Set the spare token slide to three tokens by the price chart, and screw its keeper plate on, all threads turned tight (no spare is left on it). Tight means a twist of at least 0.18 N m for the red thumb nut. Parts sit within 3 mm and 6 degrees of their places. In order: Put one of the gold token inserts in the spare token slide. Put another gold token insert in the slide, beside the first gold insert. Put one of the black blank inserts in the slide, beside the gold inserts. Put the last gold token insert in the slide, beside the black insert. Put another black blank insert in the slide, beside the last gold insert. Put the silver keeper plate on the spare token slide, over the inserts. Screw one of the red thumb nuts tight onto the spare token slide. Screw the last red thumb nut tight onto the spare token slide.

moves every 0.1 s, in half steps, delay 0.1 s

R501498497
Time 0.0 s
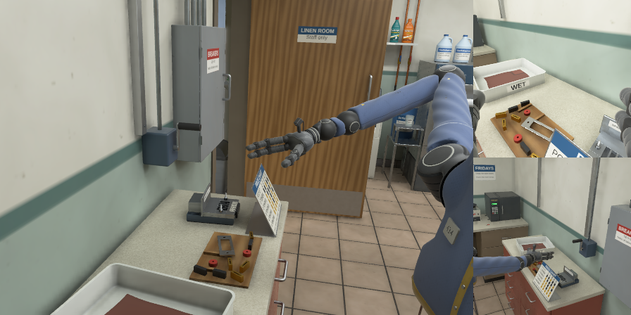C518 R531599554419524446446506584152t500408677i515590678m485590678e703538619

R501496497
R502490499e502494499
R502480499e502484499
R501472497e500476500
R501466497e499470503
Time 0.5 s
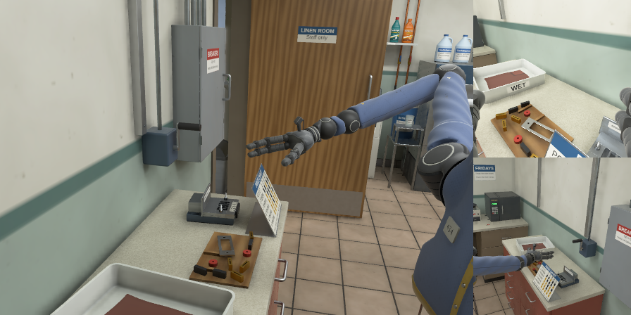C518 R531597554419524446446506584152t500408677i515590678m485590678e703537619

R501460497e501464502
R501454497e502458499
R501448497e505458497
R501448497e505460497
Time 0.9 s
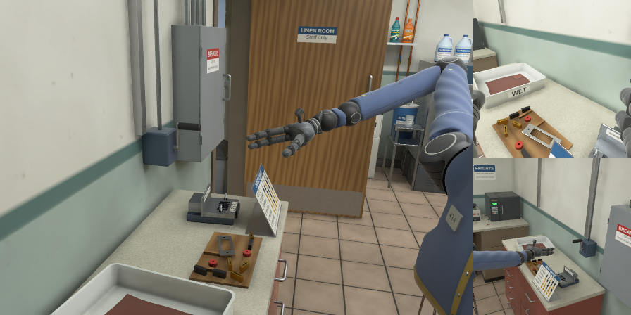C518 R531589554419524446446506584152t500408677i515590678m485590678e703529619

R501456497e503464501
R501460497e501464502
R501458497e501462502
R501456497e503460501
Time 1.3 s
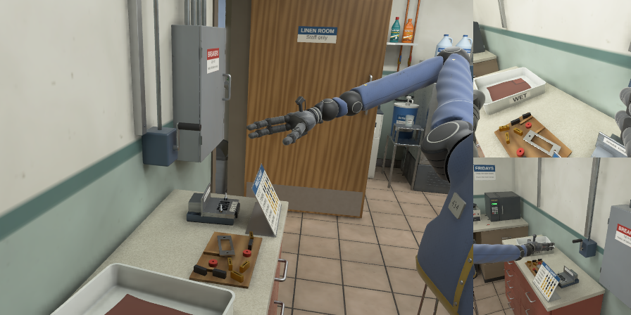C518 R531580554419524446446506584152t500408677i515590678m485590678e703520618

R501454497e503460501
R501456497e503460501
R501458497e501460502
R501456497e500460500
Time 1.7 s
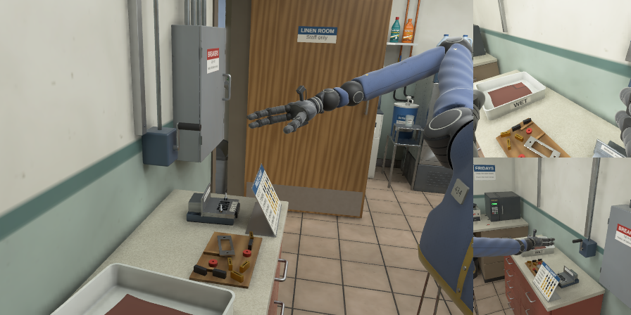C518 R531572554419524446446506584152t500408677i515590678m485590678e704512618

R501456497e502460499
R502460496e503464501
R502458496e503462501
R502456499e503460501
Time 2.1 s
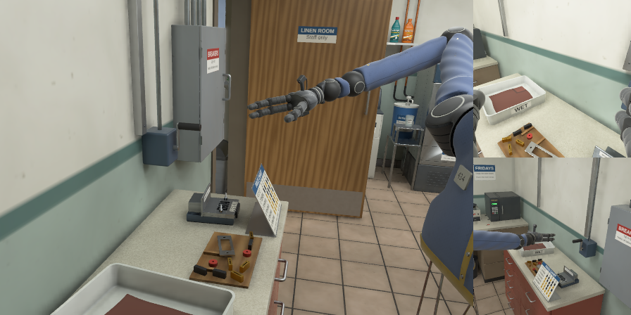C518 R531562554419524446446506584152t500408677i515590678m485590678e703503618

R501456497e500460500
R501456497e500460500
R501458497e500460500
R501458497e501462502
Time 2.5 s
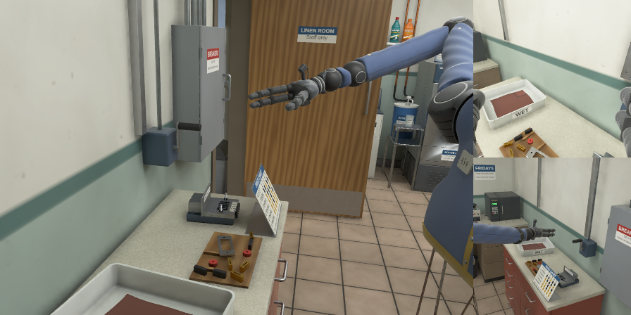C518 R531554554419524446446506584152t500408677i515590678m485590678e703494618

R501456497e501460502
R501452497e502458499
R501456497e502460499
R502458496e503464501
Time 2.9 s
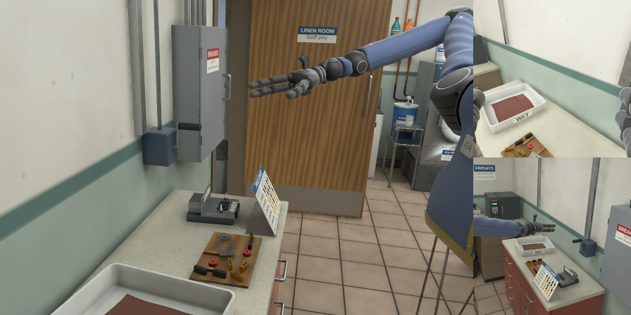C518 R531545554419524446446506584152t500408677i515590678m485590678e703486619

R502454496e503460501
R501454497e500456500
R501456497e500458500
R501456497e503460501
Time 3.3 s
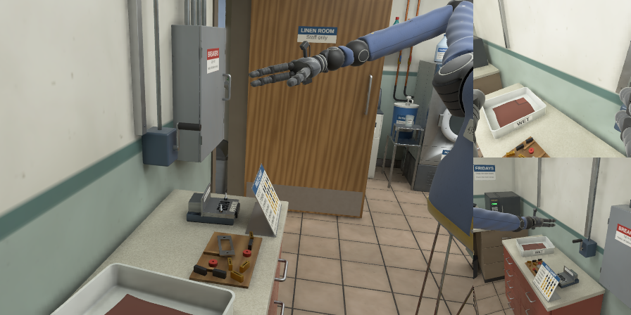C518 R531537554419524446446506584152t500408677i515590678m485590678e703477618

R501456497e503460501
R501454497e502460499
R501458497e503462501
R502458496e503462501
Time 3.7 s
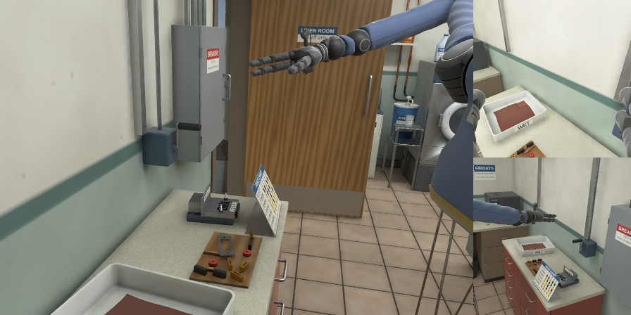C518 R531527554419524446446506584152t500408677i515590678m485590678e703468618

R502458496e501460502
R501462497e499458503
R501470497e497466502
R501480497e498480501
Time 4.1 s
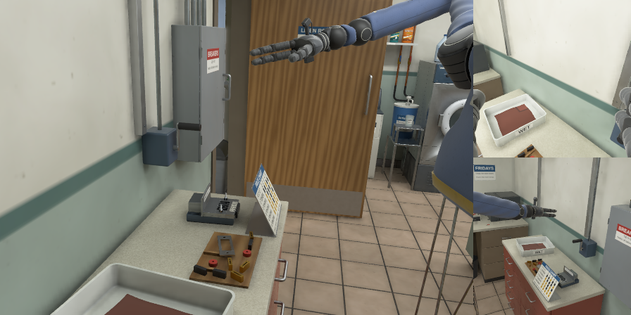C518 R531520554419524446446506584152t500408677i515590678m485590678e703459619

R501488497e503492501
hold
hold
hold
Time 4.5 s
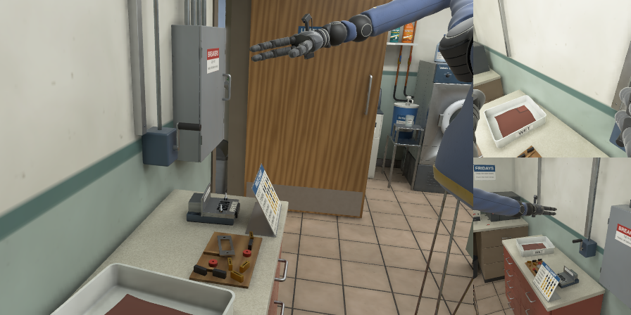C518 R531517555419524446446506584152t500408677i515590678m485590678e703456619

hold
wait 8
R502512496496502493500t500507500i500493500m500493500
R500530496489506486500t500512500i500488500m500488500
R497548495480510477500t500511500i500489500m500489500
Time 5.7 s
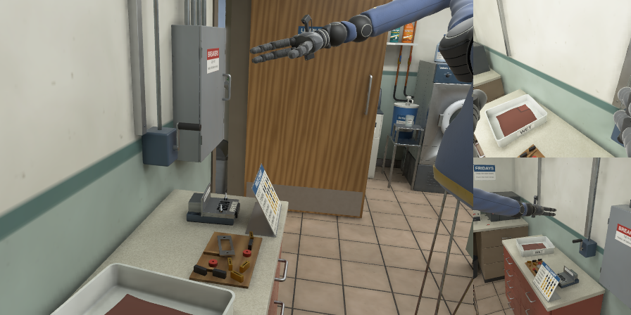C518 R531519554419526447447509584150t500412677i515586679m485586679e703456619

R494558494476512470500t500509499i500490499m500490499
R491564494472516463500t500507499i500489499m500489499
R490564492470518460500t500506500i500489500m500489500
R488562489467522459500t500506500i500495500m500495500
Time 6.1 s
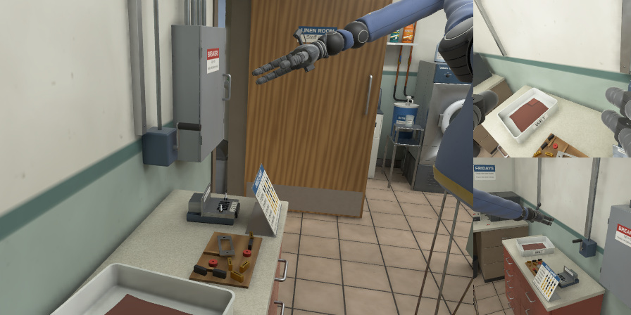C518 R530530554421532449458532585126t500424677i515573678m485573678e697457622

R487556487466524458500t500507500i500497500m500497500
R486552485468526457500t500506502i500491501m500491501
R485548484469528458500t500499500i500498500m500498500
R485546481470528460500t500501500i500498500m500498500
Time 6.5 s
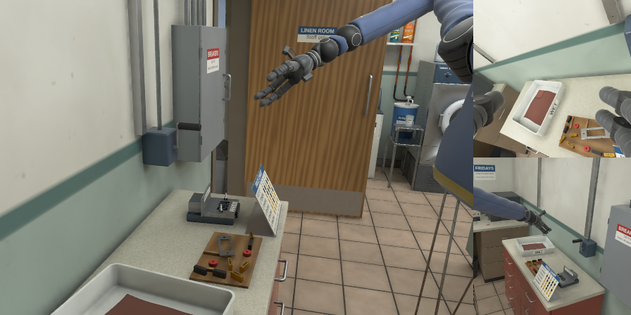C518 R527545552424545453491564576108t500432678i515563678m485563678e687459626

R485544481471530462500t500517500i500489500m500489500
R487544480471532462500t500502500i500502500m500502500
R489542479471534462500t500498499
R489540476471536462500
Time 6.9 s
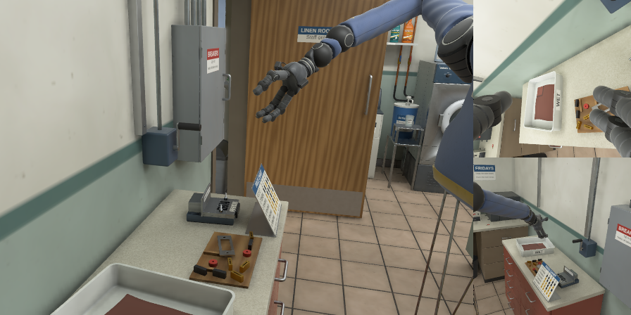C518 R523555549429556458527577558099t500438678i515560679m485560679e676464630

R491540475472538463500
R490538473473538465500
R490538473473540465500
R490538473474542467500
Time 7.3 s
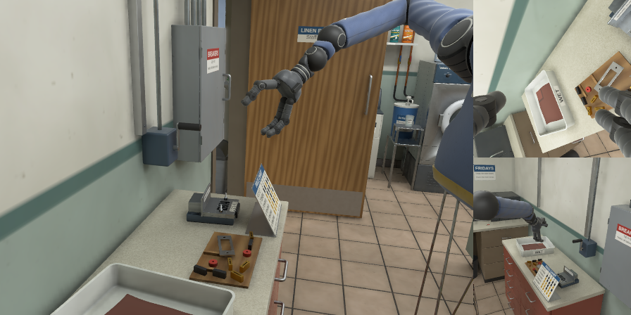C518 R521564544434566464559575530109t500433677i515565678m485565678e664474635

R492536472475542468500
R493536471477544467500
R495536470478544469500
R495536470479546471500
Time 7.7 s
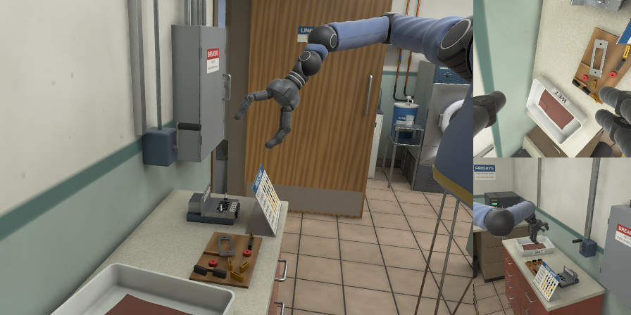C518 R519572540440574470578563499109t500433676i515565678m485565678e650492639

R495536470480546472500
R497536469483546473500e407626484
R497536469483548473500
R497536466484550475500
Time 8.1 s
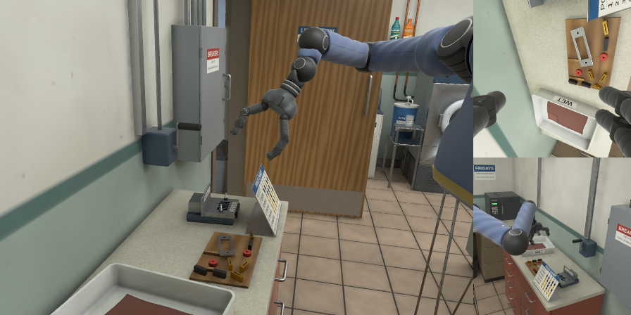C518 R518582534447582477582541459109t500433676i515565678m485565678e631519637

R499538465486550474500
R501532468489544479500e417556467
R501524476492534484500e443510482
R504518481495526489500e462478493
